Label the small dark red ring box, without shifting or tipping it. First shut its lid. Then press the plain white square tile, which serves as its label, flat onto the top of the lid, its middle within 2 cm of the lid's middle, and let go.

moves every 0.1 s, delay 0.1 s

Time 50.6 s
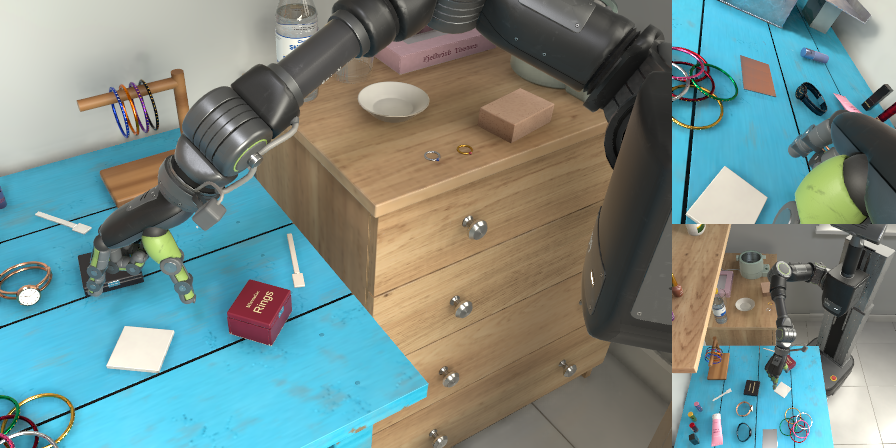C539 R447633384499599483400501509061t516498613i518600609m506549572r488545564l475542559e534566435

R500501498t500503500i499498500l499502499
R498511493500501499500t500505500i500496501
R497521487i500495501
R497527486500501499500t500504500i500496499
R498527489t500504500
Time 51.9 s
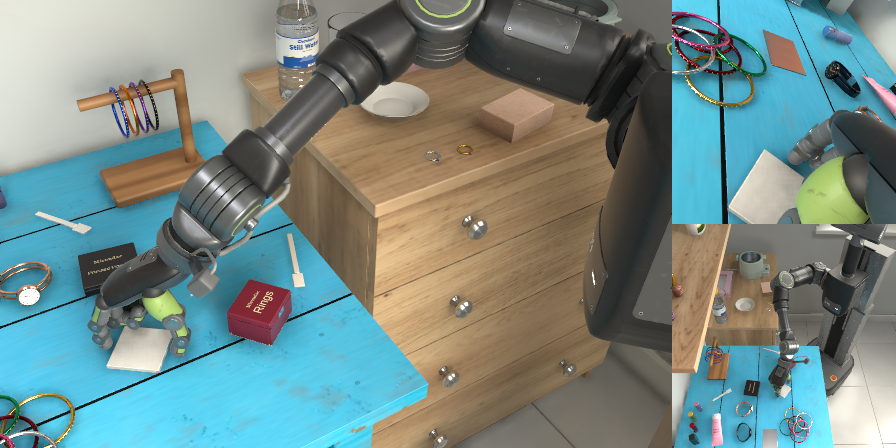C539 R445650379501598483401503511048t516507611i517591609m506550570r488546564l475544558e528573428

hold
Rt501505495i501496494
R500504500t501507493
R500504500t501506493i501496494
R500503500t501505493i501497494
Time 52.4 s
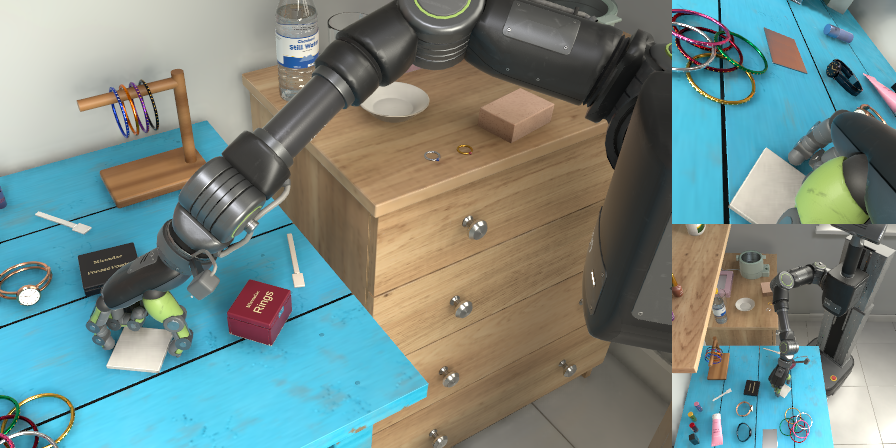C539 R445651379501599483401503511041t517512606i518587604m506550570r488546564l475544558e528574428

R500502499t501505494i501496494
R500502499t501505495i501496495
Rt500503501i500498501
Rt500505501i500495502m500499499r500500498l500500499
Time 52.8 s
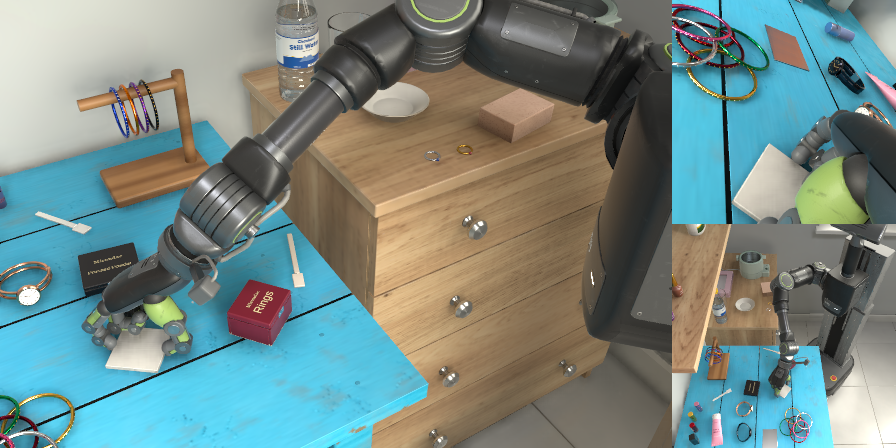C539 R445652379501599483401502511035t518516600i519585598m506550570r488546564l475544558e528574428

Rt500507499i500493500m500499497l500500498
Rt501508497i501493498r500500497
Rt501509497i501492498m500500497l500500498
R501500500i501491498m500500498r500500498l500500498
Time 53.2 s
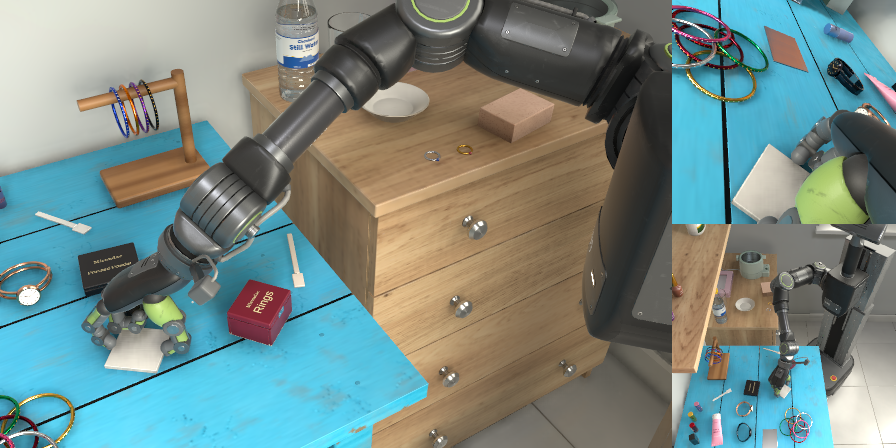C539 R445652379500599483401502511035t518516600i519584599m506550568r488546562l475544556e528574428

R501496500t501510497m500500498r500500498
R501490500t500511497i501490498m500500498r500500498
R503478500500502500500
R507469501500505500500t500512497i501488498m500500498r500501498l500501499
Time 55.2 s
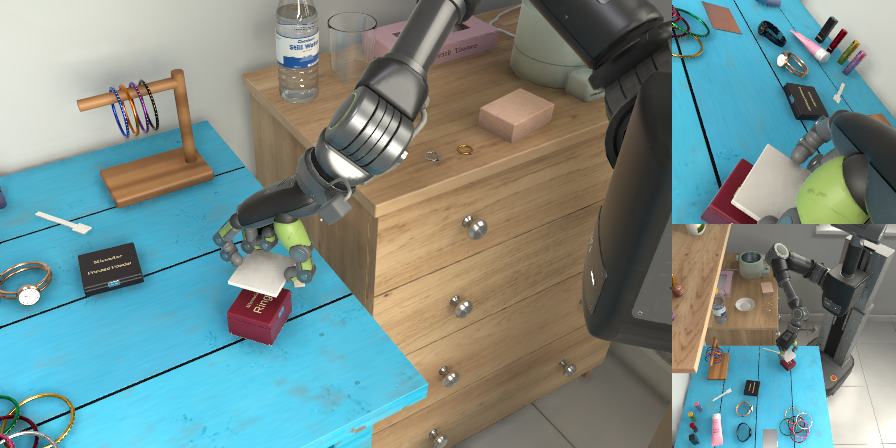C539 R480635391497598482407503536034t518516600i519584599m506550562r488547556l474545551e549556448

R495521494501498500500
R498516498
R501511499
R501508500
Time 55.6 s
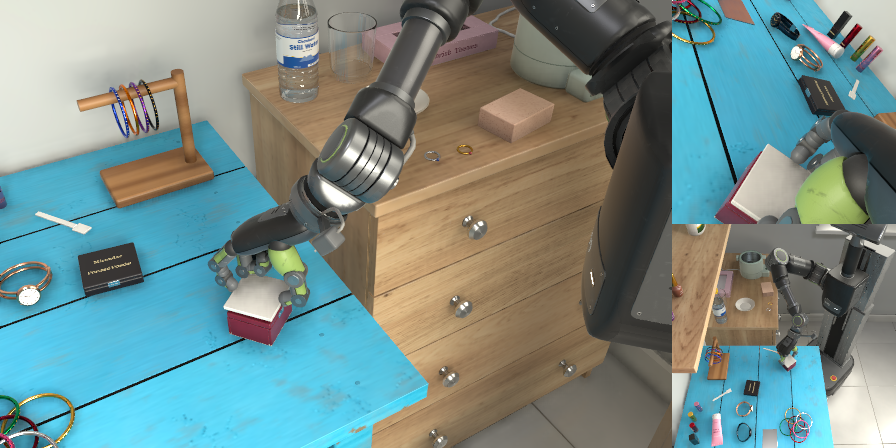C539 R479642390497599483406503535034t518516600i519584599m506550562r488547556l474545551e545559445

R500506499500500501500
R500506499
R500506500
R500506500
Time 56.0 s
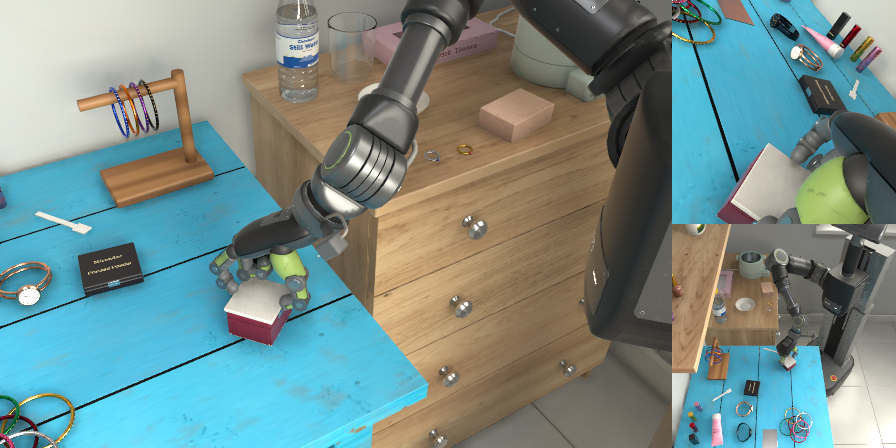C539 R479643390495598483406501534035t519516600i519584599m506550562r488547556l474545551e545559445

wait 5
R500504499t500509498i500491499
R500502499t501500500i500499500
R500501499t500499501i500501501
R501499499t500498503i500502503
R501497499t499497504i499503504
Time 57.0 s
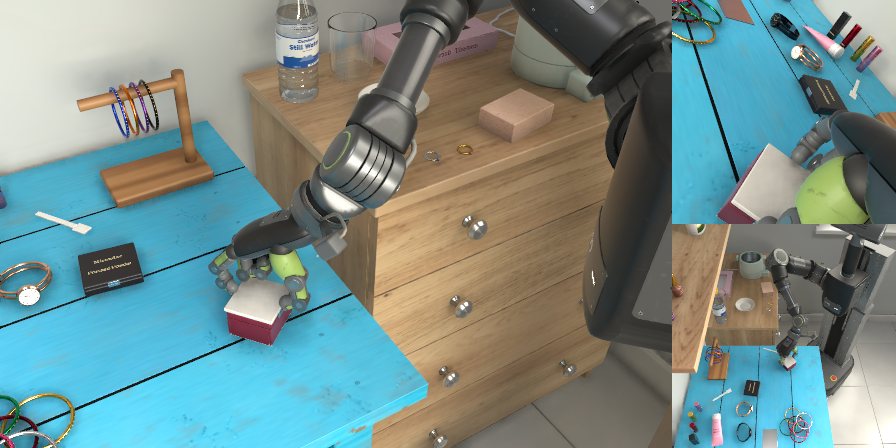C539 R479643390496598483406502535036t518515601i519585600m506550562r488547556l474545551e545559445

R501495499t499497505i499503505
R500491499t499494509i499507509m500500503r500499502l500499502
R501486499t499491509m500500505r500498503l500499504
R502476499m500500505r500499505
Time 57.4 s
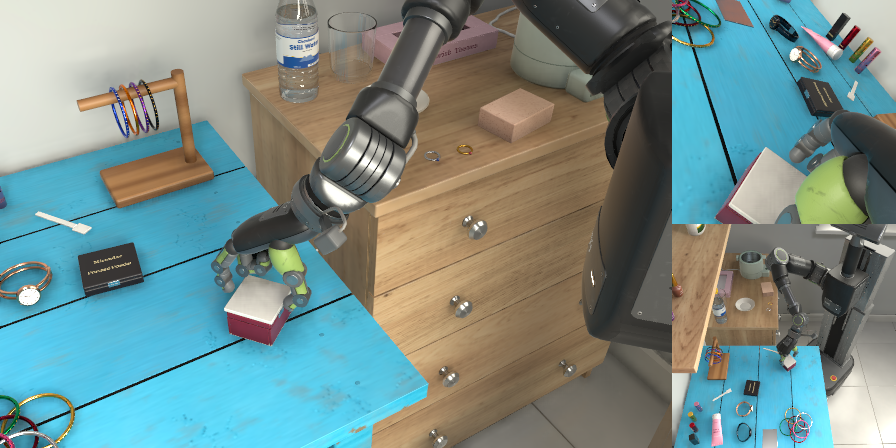C539 R479639390496598483406502535047t517508610i517594609m506550565r488546557l474544553e546557446

R504467498t499496503i499502501m500500505
R508459496m500500504r500500503
R512457495t500499500r500500503l500500503
R515461493t500499500
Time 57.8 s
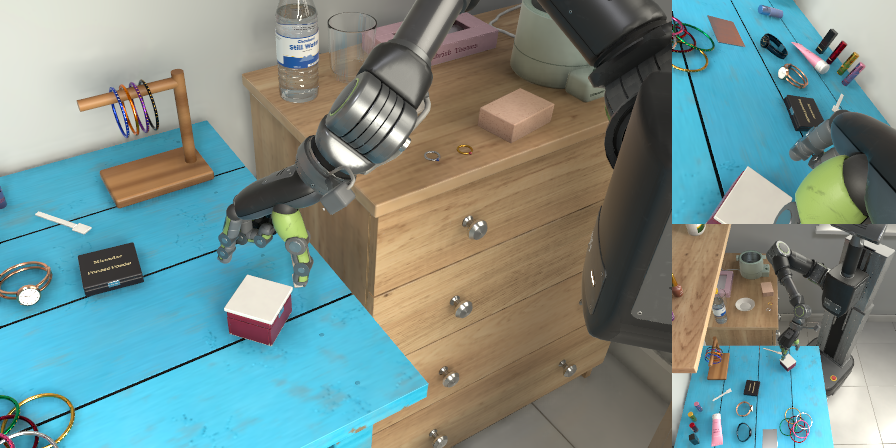C539 R482624389496598483406502535052t516504614i517596610m506550570r488546562l474544556e553551447

R515468494
R510481495
hold
hold
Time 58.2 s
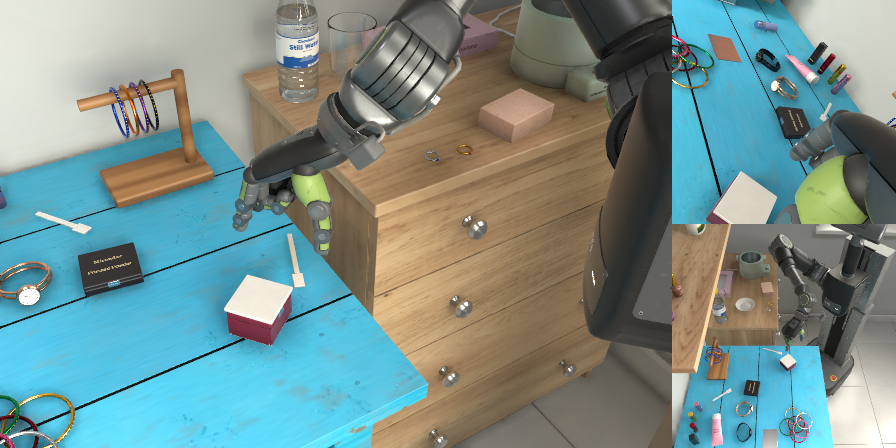C539 R486615387496598483406502535053t516503613i516596610m506550570r488546563l474544558e558549448

hold
hold
hold
hold
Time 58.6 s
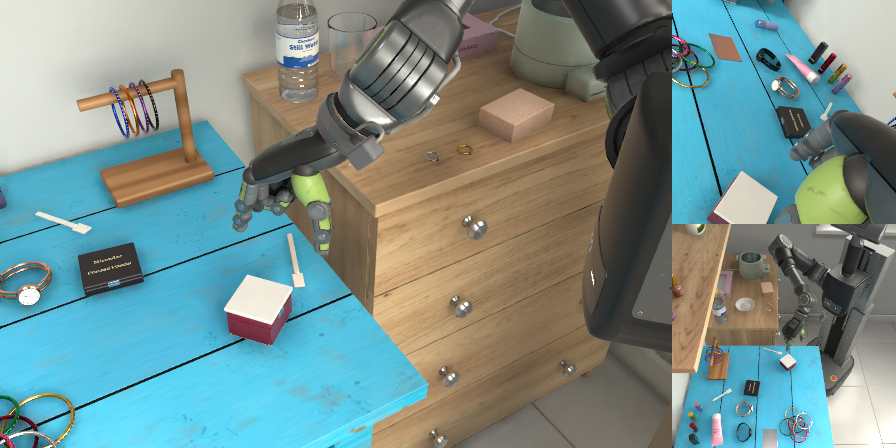C539 R486615387496598483406502535053t516503613i516596610m506550570r488546563l474544558e558549448

hold
hold
hold
hold
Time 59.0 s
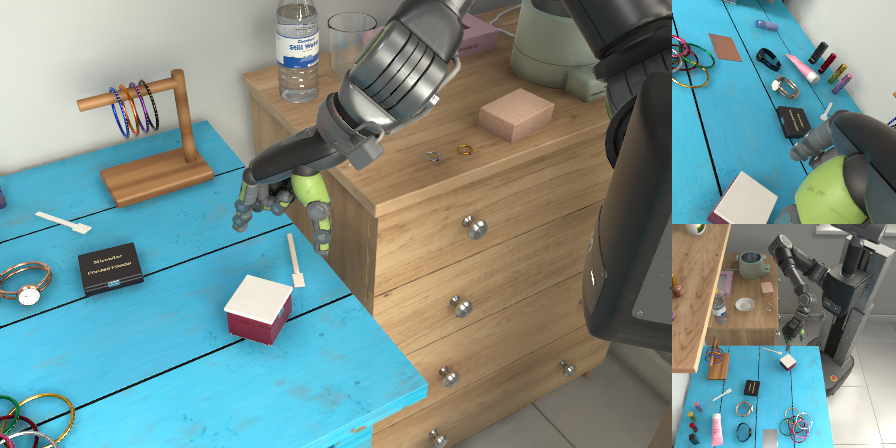C539 R486615387496598483406502535053t516503613i516596610m506550570r488546563l474544558e558549448

done
